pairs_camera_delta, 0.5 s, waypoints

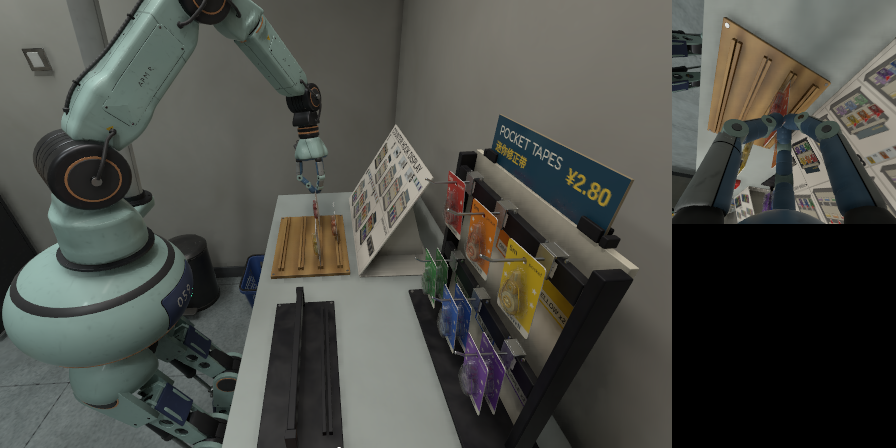R -59 -105 962, 11 93 34, 99 -12 -1, 0, tips 0 -9 146, 6 4 145, -5 3 146. Base. Camera 530, -2 -85 -53

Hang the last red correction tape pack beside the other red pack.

position x=-3 y=-78 z=-50 rotation rx=-0.6 ry=+0.3 rz=-0.4 grip=+4 thumb thumb_x=+0 thumb_y=+13 thumb_z=-7 index index_x=-17 index_y=-11 index_z=-12 middle middle_x=+16 middle_y=-10 middle_z=-12 | base forward=+0 left=+0 turn_left=+0.0
